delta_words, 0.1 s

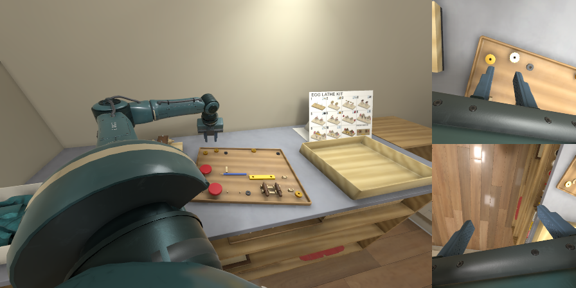R 430 160 75, 0 100 0, -54 0 84, 110. L -25 380 597, 0 95 32, 100 -2 5, 34. Base. Head 57 34. Camera 494, 0 56 83, 100 0 0

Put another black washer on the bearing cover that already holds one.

R right 0 L right 54 down 15 away 5 tipaway 2 cw 4 tipleft 1 B500500500
